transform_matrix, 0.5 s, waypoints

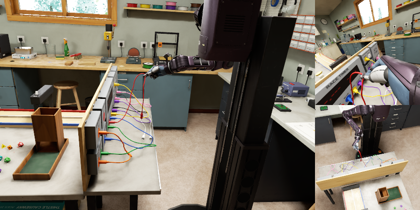R 315 -290 295, 80 21 -56, 25 -97 -1, 0, tips 23 41 104, 15 39 104, 5 37 57, -8 34 51, -18 34 46. Base. Camera 357 869 611, -9 -92 -38, -100 7 6
matrix: 0.543 0.252 0.801 0.315 0.134 -0.968 0.213 -0.290 0.829 -0.008 -0.559 0.295; gripper: 0.000; thumb: 0.023 0.041 0.104; index: 0.015 0.039 0.104; middle: 0.005 0.037 0.057; ring: -0.008 0.034 0.051; little: -0.018 0.034 0.046
base: 0.000 0.000 0.000

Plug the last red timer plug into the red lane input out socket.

matrix: 0.543 0.252 0.801 0.315 0.134 -0.968 0.213 -0.292 0.829 -0.008 -0.559 0.295; thumb: 0.014 0.046 0.102; index: 0.015 0.034 0.102; middle: 0.005 0.037 0.058
base: 0.000 0.018 0.000
